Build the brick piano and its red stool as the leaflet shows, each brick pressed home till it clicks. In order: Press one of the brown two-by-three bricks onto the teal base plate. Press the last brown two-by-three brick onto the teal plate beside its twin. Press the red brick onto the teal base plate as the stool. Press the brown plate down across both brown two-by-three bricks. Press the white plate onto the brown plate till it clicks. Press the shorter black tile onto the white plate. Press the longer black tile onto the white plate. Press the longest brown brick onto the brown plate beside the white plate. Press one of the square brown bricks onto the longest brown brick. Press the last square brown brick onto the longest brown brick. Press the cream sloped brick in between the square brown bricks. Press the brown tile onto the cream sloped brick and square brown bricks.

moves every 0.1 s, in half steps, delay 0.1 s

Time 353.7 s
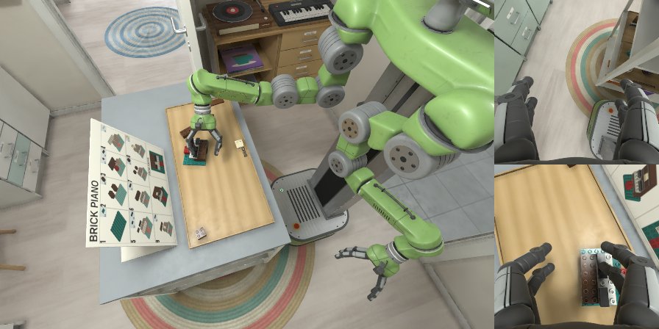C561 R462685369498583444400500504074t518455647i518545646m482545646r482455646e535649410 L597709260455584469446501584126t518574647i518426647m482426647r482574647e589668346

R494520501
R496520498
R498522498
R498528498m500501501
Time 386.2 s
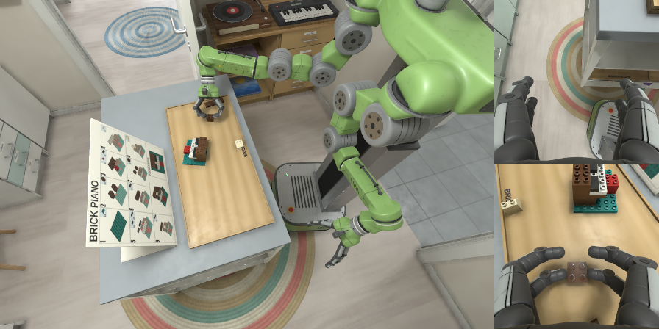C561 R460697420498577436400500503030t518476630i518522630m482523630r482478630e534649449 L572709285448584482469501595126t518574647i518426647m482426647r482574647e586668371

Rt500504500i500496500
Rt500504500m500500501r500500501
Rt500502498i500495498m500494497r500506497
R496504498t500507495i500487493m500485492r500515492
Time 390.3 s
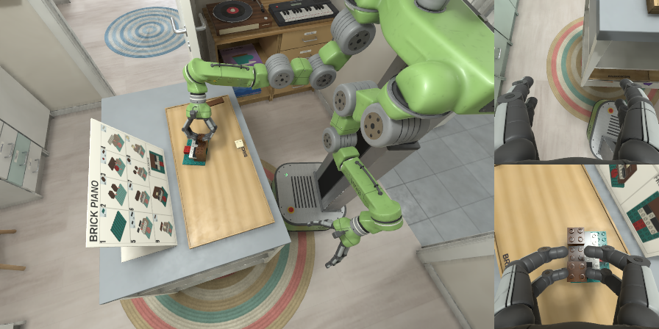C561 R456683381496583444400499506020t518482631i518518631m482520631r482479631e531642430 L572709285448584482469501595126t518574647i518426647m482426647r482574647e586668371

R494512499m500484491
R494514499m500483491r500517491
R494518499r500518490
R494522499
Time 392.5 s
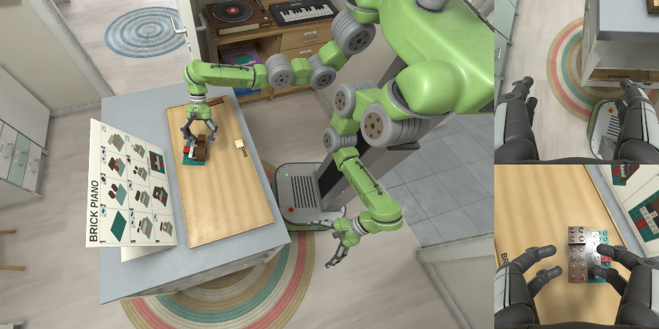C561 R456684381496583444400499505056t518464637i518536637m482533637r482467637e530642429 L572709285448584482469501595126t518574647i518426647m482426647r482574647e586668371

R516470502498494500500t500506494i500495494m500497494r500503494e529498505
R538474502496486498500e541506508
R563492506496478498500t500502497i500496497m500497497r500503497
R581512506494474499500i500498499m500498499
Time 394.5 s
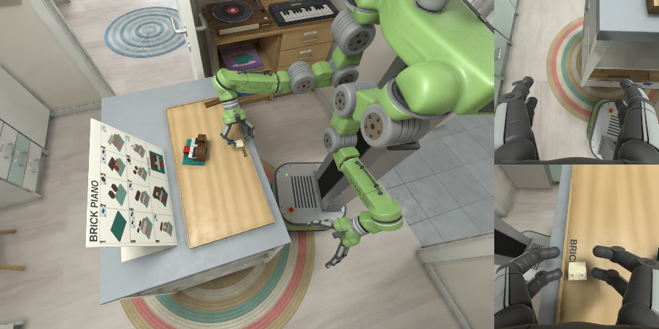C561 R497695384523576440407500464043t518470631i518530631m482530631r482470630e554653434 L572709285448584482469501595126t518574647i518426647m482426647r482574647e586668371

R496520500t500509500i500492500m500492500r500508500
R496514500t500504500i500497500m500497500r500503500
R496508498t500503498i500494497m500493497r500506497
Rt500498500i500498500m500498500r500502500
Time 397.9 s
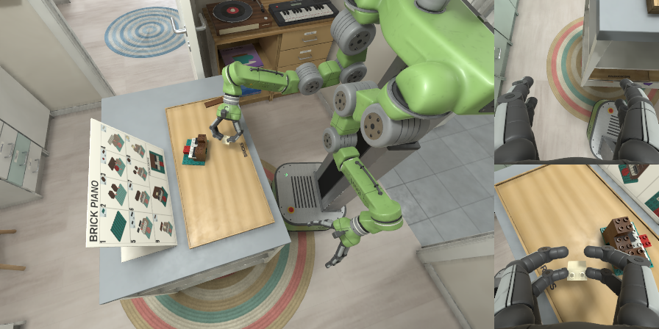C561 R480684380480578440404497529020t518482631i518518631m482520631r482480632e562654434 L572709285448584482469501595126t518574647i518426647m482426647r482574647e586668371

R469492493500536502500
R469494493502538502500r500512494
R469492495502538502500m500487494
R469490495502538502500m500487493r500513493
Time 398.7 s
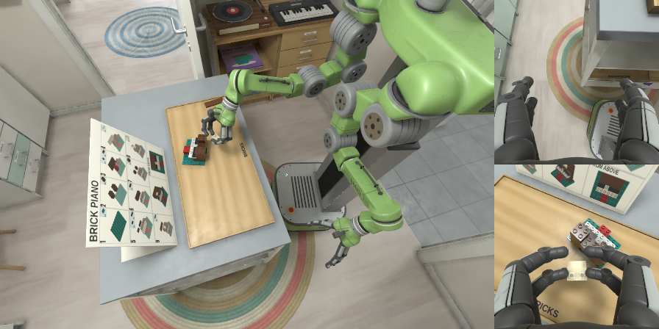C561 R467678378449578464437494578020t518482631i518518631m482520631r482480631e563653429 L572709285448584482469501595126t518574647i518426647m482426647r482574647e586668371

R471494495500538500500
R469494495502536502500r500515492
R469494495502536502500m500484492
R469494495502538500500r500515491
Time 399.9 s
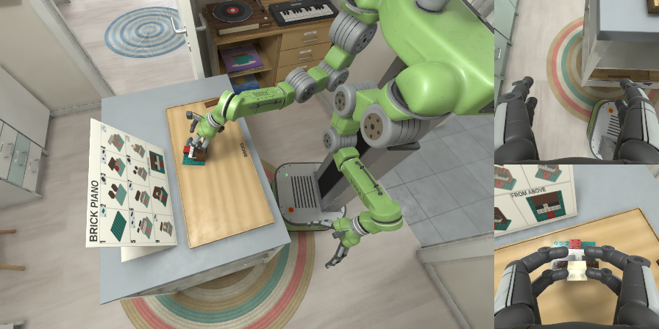C561 R452676378439579509504491600020t518482631i518518631m482521631r482480631e549645414 L572709285448584482469501595126t518574647i518426647m482426647r482574647e586668371

Rm500480489
Rr500519489
hold
Rm500479488r500520488
R494506499
R492510499
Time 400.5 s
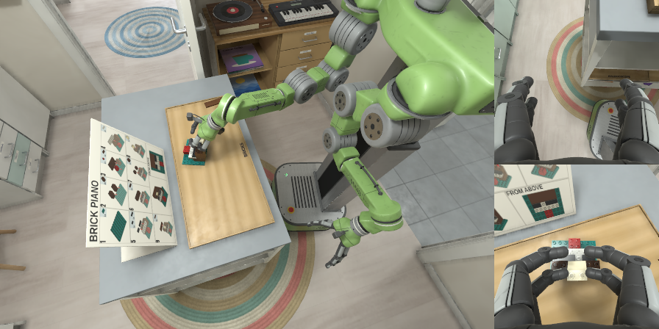C561 R452677378439579510505491599020t518482631i518518631m482521631r482480631e549645413 L572709285448584482469501595126t518574647i518426647m482426647r482574647e586668370

R492512501m500478488
R494512501m500478487r500521487
R496512500
R498510498m500477487
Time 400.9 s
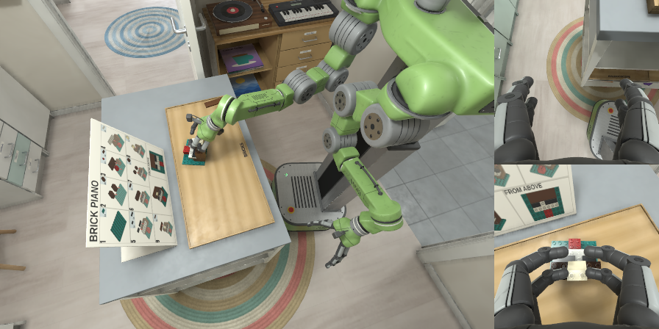C561 R452679378439579510505491599020t518482631i518518631m482520631r482480631e549646413 L572709285448584482469501595126t518574647i518426647m482426647r482574647e586668370

Rr500522487
R496506496498500500500m500477486r500522486
R496508498496500500500
R496508500494500501500m500476486r500523486
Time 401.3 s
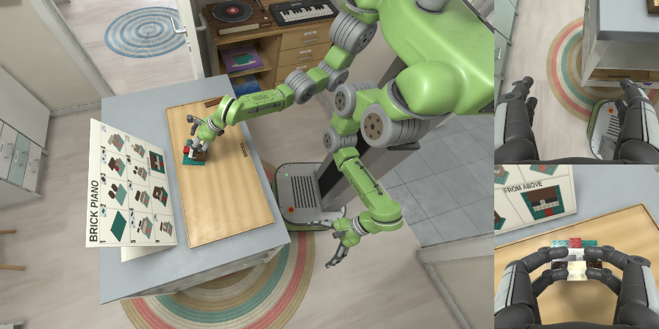C561 R452680377439579509505492600020t518482631i518518631m482521631r482480631e549646414 L572709285448584482469501595126t518574647i518426647m482426647r482574647e586668370

R494508503488500501500m500476485
R496510504486500501500r500523485
R496512504m500475485r500524485
R496514502
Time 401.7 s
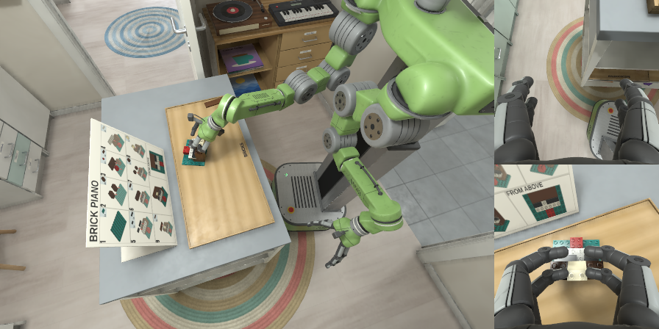C561 R452681378438578504505500600020t518482631i518518631m482520631r482480631e551648416 L572709285448584482469501595126t518574647i518426647m482426647r482574647e586668370

Rm500475484r500524484
R496508498m500474484
Rr500525484
hold
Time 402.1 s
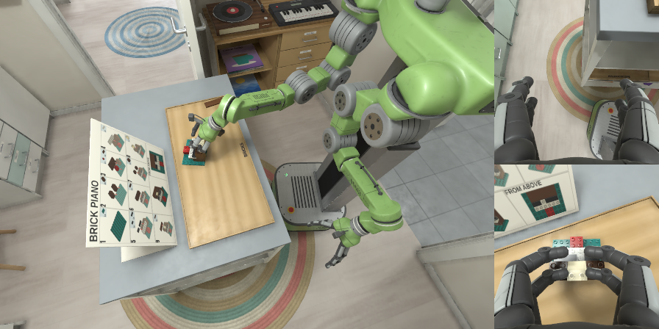C561 R452683378438578503505500600020t518482631i518518631m482520631r482480631e551648416 L572709285448584482469501595126t518574647i518426647m482426647r482574647e586668371

Rm500474483r500525483
Rm500473483r500526483
Rt500497500i500504500m500476484r500523484
Rt500491500i500509500m500482485r500517485
R496502500t500486502i500514501m500488489r500511489
R496504500t500487503i500514504m500491495r500508495
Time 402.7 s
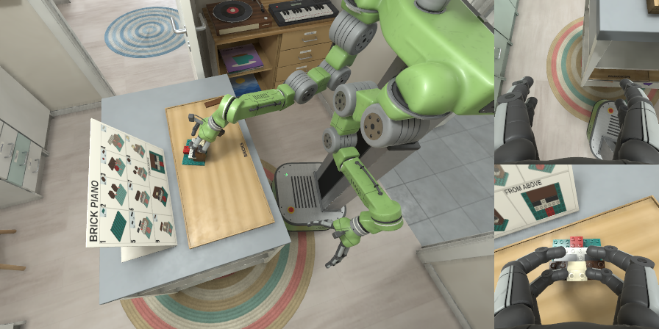C561 R452682378438578503505500600036t518474631i518526631m482521629r482479629e551648416 L572709285448584482469501595126t518574647i518426647m482426647r482574647e586668371

Rt500492503i500510504m500494499r500506499
Rt500496502i500505503m500496501r500504501
R496502498m500499502r500501502
Rm500502503r500498503
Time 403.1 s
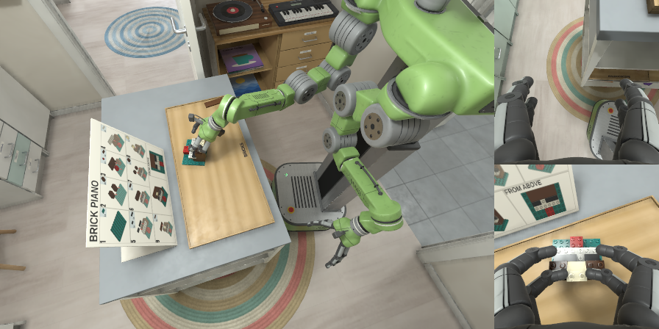C561 R452682378438578504505500600054t518465635i518535635m482520631r482479630e551648416 L572709285448584482469501595126t518574647i518426647m482426647r482574647e586668371

R496500498m500505503r500495503
R496498500m500510503r500490504
R496496500t500503498i500497496m500509498r500492498
R496492500t500499502i500502503m500512505r500489505
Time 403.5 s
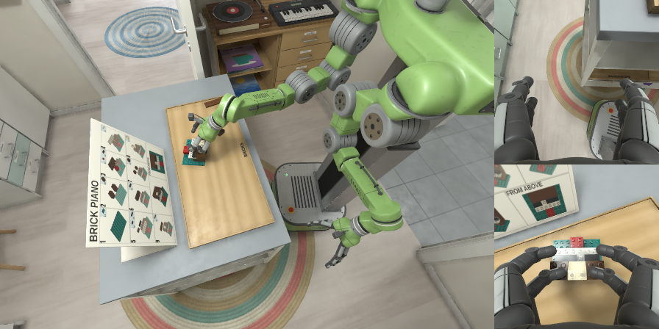C561 R452681378438578503505500600054t518465635i518535635m482527634r482473634e551648416 L572709285448584482469501595126t518574647i518426647m482426647r482574647e586668371

R496488500t500499502i500501500m500506501r500494501
R497490506t500495506i500506508m500509508r500491508
R499494514t500491511i500509511m500510511r500490511
R505496532m500509510r500491510
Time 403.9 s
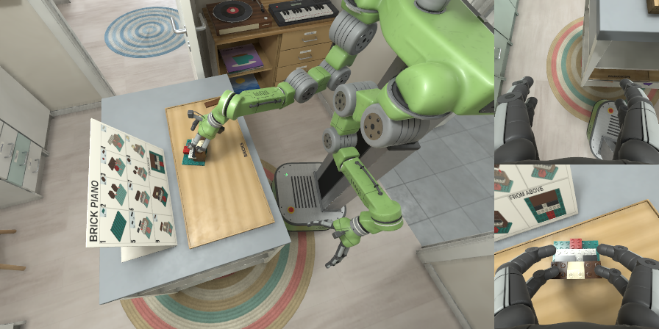C561 R452678379438578503505500600064t518461641i518541641m482540641r482460641e551647417 L572709285448584482469501595126t518574647i518426647m482426647r482574647e586668370

R509496547
R509500545
R505506534
R500508518
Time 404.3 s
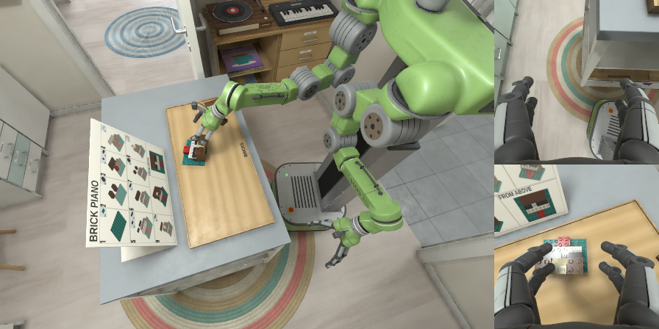C561 R455677388438578503505500600073t518456647i518545647m482545647r482455647e555649422 L572709285448584482469501595126t518574647i518426647m482426647r482574647e586668370

Rt500499500e508532501
hold
hold
R498508500
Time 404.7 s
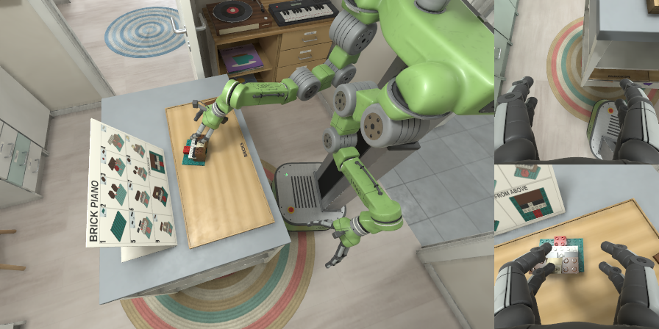C561 R455678389438578503505500600074t518455647i518545647m482545647r482455647e555650422 L572709285448584482469501595126t518574647i518426647m482426647r482574647e586668371

R498512500
R496516498
R496520498
R496520498
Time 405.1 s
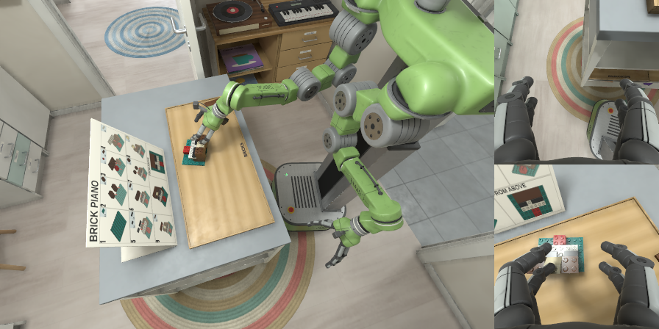C561 R455680389438578503505500600074t518455647i518545647m482545647r482456647e556651422 L572709285448584482469501595126t518574647i518426647m482426647r482574647e586668371

R496524500500500498500r500499500
R496528500
R496532500r500498501
Rr500497501
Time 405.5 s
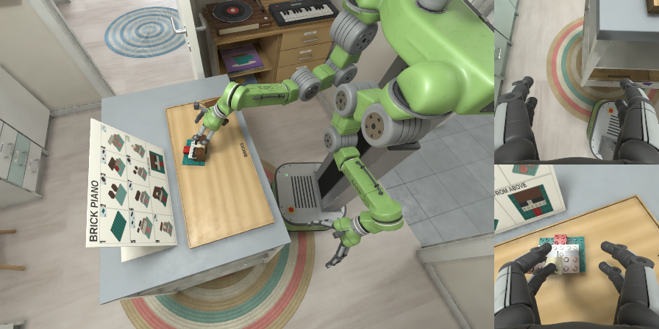C561 R455680389437578501505502600074t518455647i518545647m482545647r482457646e556651423 L572709285448584482469501595126t518574647i518426647m482426647r482574647e586668371

hold
R496530500r500496502
Rr500495502
hold
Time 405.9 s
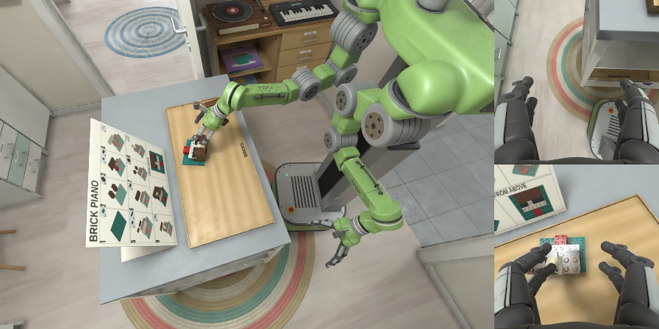C561 R455681389437578501505503600074t518455647i518545647m482545647r482457646e556652423 L572709285448584482469501595126t518574647i518426647m482426647r482574647e586668371

R498534500r500494502
R498542500
R498544500r500493502
hold
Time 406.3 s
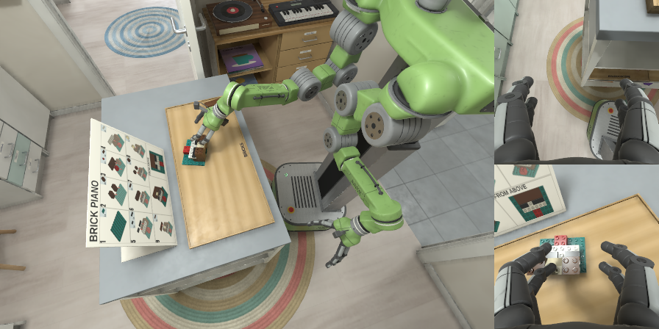C561 R455681389437578500506505600074t518455647i518545647m482545647r482457646e556652423 L572709285448583482469501595126t518574647i518426647m482426647r482574647e586668371

Rr500492501
hold
Rr500491501
R498534498
R498522498r500491502
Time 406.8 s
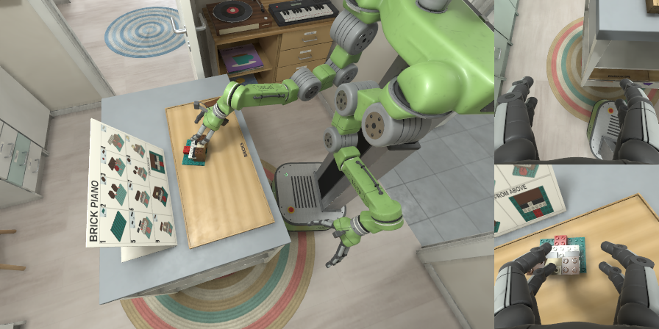C561 R455681389437578500506505600074t518455647i518545647m482545647r482456646e556652423 L572709285448583482469501595126t518574647i518426647m482426647r482574647e586668371

R500506498r500491502
R500492498
R496478498
R496466500t500501500i500499500m500499500r500492499
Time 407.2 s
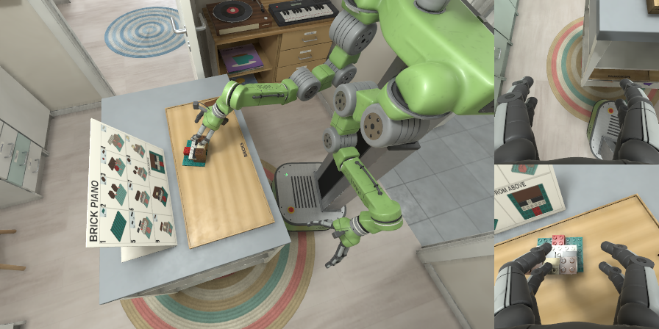C561 R455678389439579502505501600074t518455647i518545647m482545647r482448648e555650422 L572709285448584482469501595126t518574647i518426647m482426647r482574647e586668371

R500478522502496500500t500506493i500493492m500493492r500503499
R499494552500490500500t500510489i500488486m500488485r500508499
R500514580500484502500t500512485i500489485m500489485
R500526597500478502500t500509489i500497493m500497493r500511493
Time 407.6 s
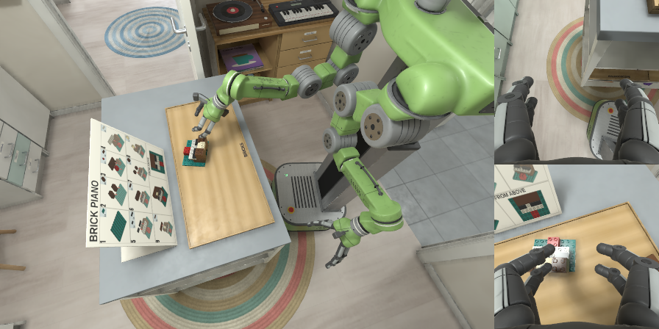C561 R456675399438578498498500600051t518465636i518533634m482533634r482453647e559651428 L572709285448584482469501595126t518574647i518426647m482426647r482574647e586668370

R501534602500476500500t500505495i500497497m500497497r500511489
R501536602500478500500i500498499m500498499r500512485
R502536600500478502500t500500503i500498499m500498499r500503499
R502536600500478502500t500500506i500490496m500491496r500507502
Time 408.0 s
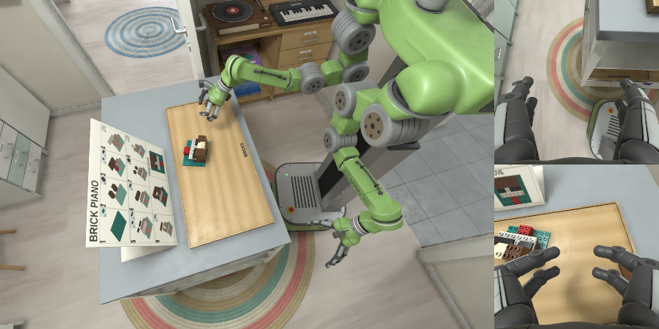C561 R457682421438578487480501598044t518470632i518530631m482530631r482467635e566656437 L572709285448584482469501595126t518574647i518426647m482426647r482574647e586668370

R502538600500478500500t500494504i500499500m500500499r500502496
R500538597500478500500t500500496i500501500m500501500r500501493
R501538584500480502500m500504502r500499494
R499534570500484502500t500503497i500498499m500498500r500500501
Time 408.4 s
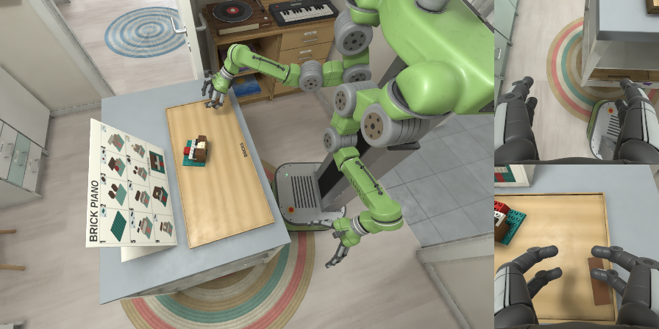C561 R458688440440577478466501594044t518468633i518528630m482529630r482469632e567658442 L572709285448584482469501595126t518574647i518426647m482426647r482574647e586668370

R499534548502490500500t500507498i500489496m500489496r500511499
R498532524502494500500t500501500i500501500m500501500r500502499
R499524508r500499498
R496512502t500497500
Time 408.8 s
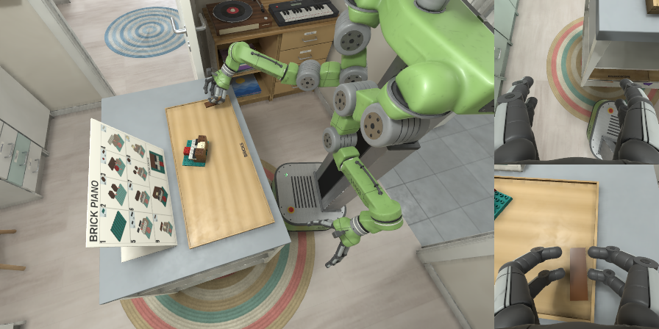C561 R459695449441577474459500591039t518472631i518527630m482527630r482472631e566660446 L572709285448584482469501595126t518574647i518426647m482426647r482574647e586668371

hold
hold
R494514499
R494522499
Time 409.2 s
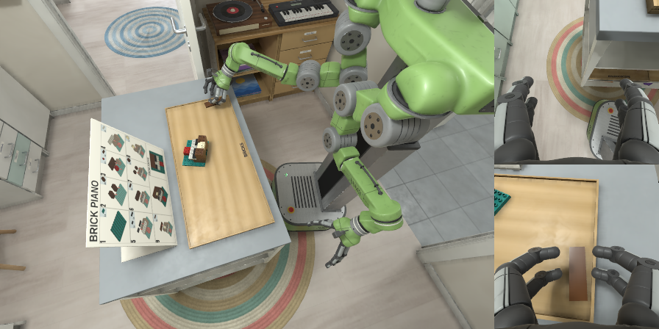C561 R459696449441577474459500591043t518470630i518529630m482530630r482470631e566660446 L572709285448584482469501595126t518574647i518426647m482426647r482574647e586668371

R496526500
R496524500t500505500i500498500m500498500r500503500
R496518500t500507500i500492500m500492500r500508500
R496512500i500489500m500489500r500512500
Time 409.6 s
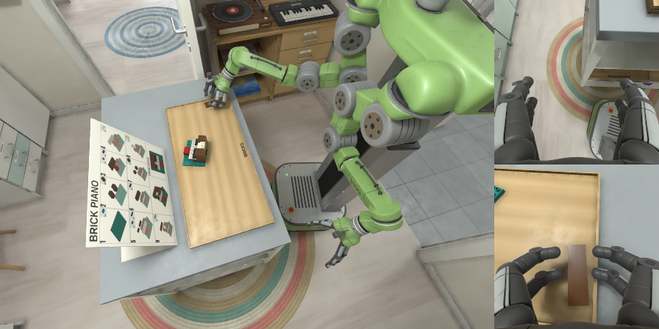C561 R459700449441577474459500591037t518474630i518527630m482527630r482473631e566661446 L572709285448584482469501595126t518574647i518426647m482426647r482574647e586668371

R496510500i500495500m500494500r500505500
Ri500495500m500495500r500505500
Rt500501500r500503500
Rt500502500
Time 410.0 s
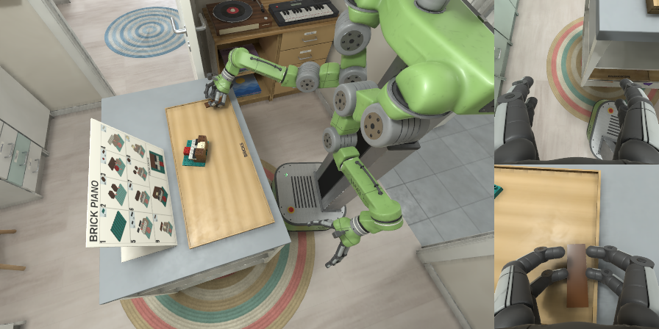C561 R458700449441577474459500591027t518477630i518520630m482521630r482479631e566662446 L572709285448584482469501595126t518574647i518426647m482426647r482574647e586668371

Rt500504500m500501500r500500499
Rt500501499i500498499m500497498r500504498
Rt500505497i500491496m500489495r500511495
R496504500t500508495i500485492m500482491r500518491
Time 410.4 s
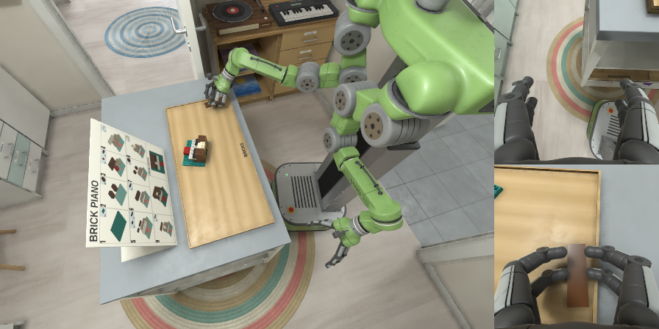C561 R459700449441577474459500591021t518480630i518517630m482521631r482480631e566662446 L572709285448584482469501595126t518574647i518426647m482426647r482574647e586668371

R496498500t500510495i500484491m500480489r500520489
R496490500t500505498i500491496m500481490r500519490
R498482500t500495505i500513507m500497500r500502500
R498478500t500493505r500503500
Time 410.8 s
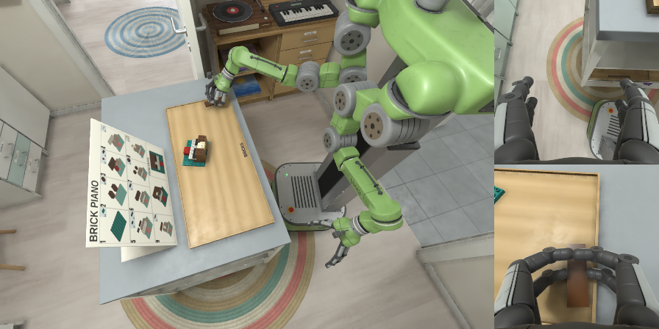C561 R459697449441577474459500591001t518488627i518505624m482521631r482480631e566661446 L572709285448584482469501595126t518574647i518426647m482426647r482574647e586668371

R496480498m500496500
R496486498t500498501m500496499r500504499
Rm500495499
Rm500495498r500505498e514514499
